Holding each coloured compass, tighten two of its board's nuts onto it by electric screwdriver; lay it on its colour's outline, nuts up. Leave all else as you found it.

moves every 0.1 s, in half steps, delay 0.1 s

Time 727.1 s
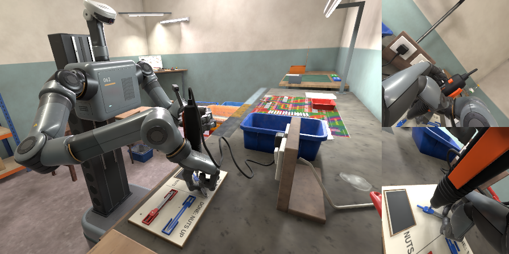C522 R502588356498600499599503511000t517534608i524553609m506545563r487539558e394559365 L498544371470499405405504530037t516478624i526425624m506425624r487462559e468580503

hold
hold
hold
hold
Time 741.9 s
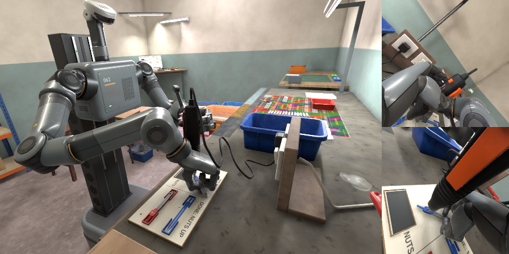C522 R502588356498600499599503511000t517534608i524553609m506545563r487539558e394559365 L498545371470496405405501530037t517478624i526425625m506425624r487462560e466581503

hold
L500498502
hold
hold
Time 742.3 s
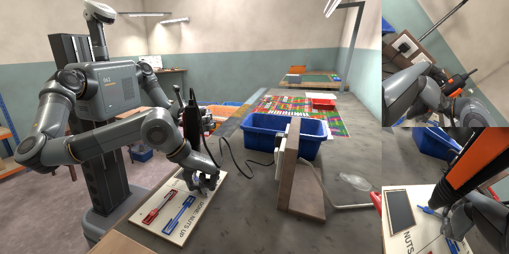C522 R502588356498600499599503511000t517534608i524553609m506545563r487539558e394559365 L498545371470496405405501530037t517478624i526425625m506425624r487462560e467581503

hold
hold
hold
hold
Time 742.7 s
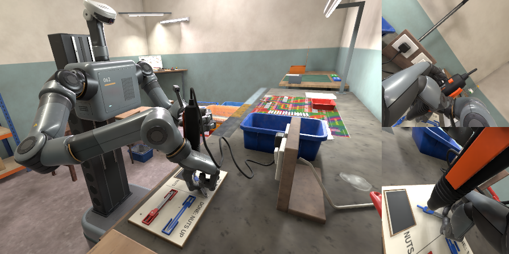C522 R502588356498600499599503511000t517534608i524553609m506545563r487539558e394559365 L498545371470496405405501530037t517478624i526425625m506425624r487462560e467581503

hold
hold
hold
hold
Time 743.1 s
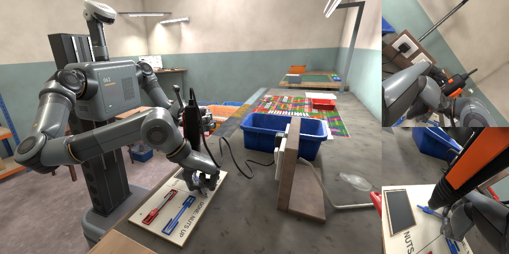C522 R502588356498600499599503511000t516534608i524553609m506545563r487539558e394559365 L498545371470496405405501530037t517478624i526425625m506425624r487462560e467581503

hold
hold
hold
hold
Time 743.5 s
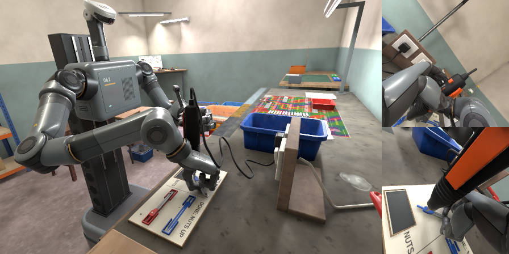C522 R502588356498600499599503511000t516534608i524553609m506545563r487539558e394559365 L498545371470496405405501530037t517478624i526425625m506425624r487462560e467581503

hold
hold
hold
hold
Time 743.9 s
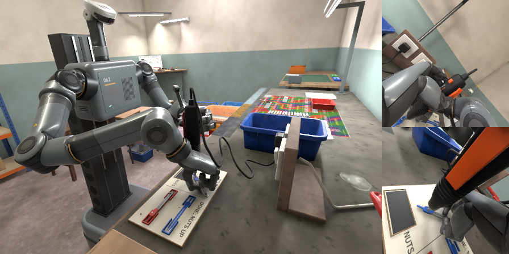C522 R502588356498600499599503511000t517534608i524553609m506545563r487539558e394559365 L498545371470496405405501530037t517478624i526425625m506425624r487462560e467581503

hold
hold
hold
L502498500
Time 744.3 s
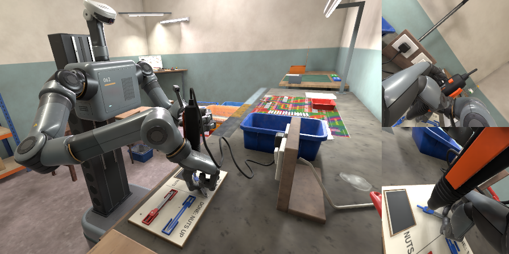C522 R502588356498600499599503511000t517534608i524553609m506545563r487539558e394559365 L498545371470496405405501530037t517478624i526425625m506425624r487462560e467581503

hold
hold
hold
hold
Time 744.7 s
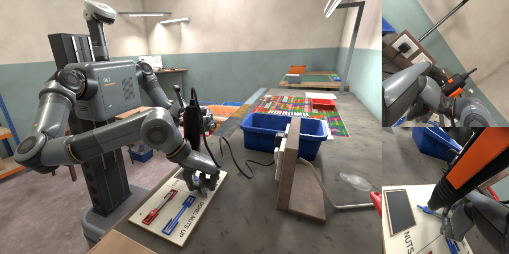C522 R502588356498600499599503511000t517534608i524553609m506545563r487539558e394559365 L499545371470496405405501530037t517478624i526425625m506425624r487462560e467581503

hold
hold
hold
hold
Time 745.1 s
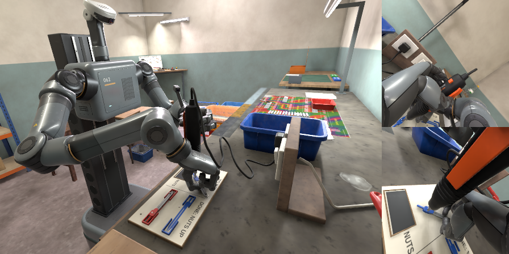C522 R502588356498600499599503511000t517534608i524553609m506545563r487539558e394559365 L499545371470496405405501530037t517478624i526425625m506425624r487462560e467581503

hold
hold
hold
hold
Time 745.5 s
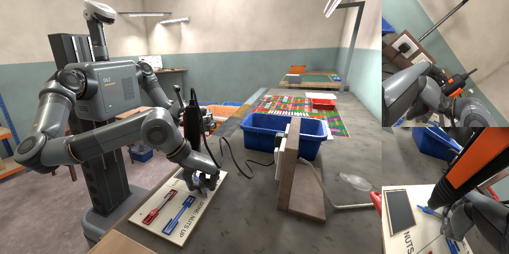C522 R502588356498600499599503511000t517534608i524553609m506545563r487539558e394559365 L499545371470496405405501530037t517478624i526425625m506425624r487462560e467581503

hold
hold
hold
hold
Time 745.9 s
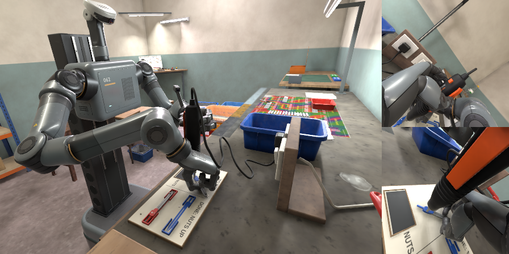C522 R502588356498600499599503511000t517534608i524553609m506545563r487539558e394559365 L499545371470496405405501530037t517478624i526425625m506425624r487462560e467581503

hold
hold
hold
L500498502
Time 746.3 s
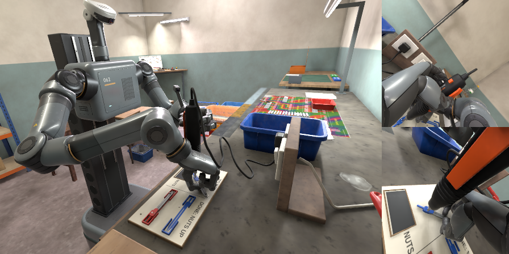C522 R502588356498600499599503511000t517534608i524553609m506545563r487539558e394559365 L499545371470496405405501530037t517478624i526425625m506425624r487462560e467581503

hold
hold
L498498502
hold
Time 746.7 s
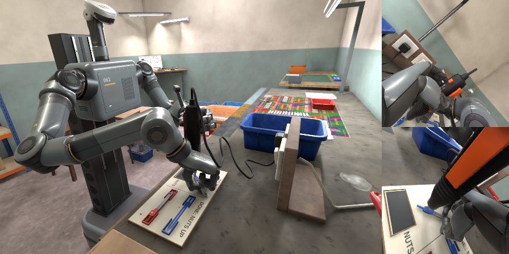C522 R502588356498600499599503511000t517534608i524553609m506545563r487539558e394559365 L499545372470496405405501530037t517478624i526425625m506425624r487462560e467581503

hold
hold
hold
hold
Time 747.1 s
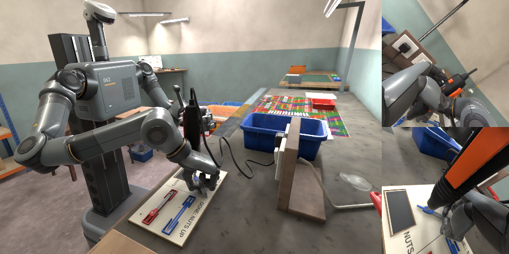C522 R502588356498600499599503511000t517534608i524553609m506545563r487539558e394559365 L498545372470496405405501530037t517478624i526425625m506425624r487462560e467581503

hold
hold
hold
hold
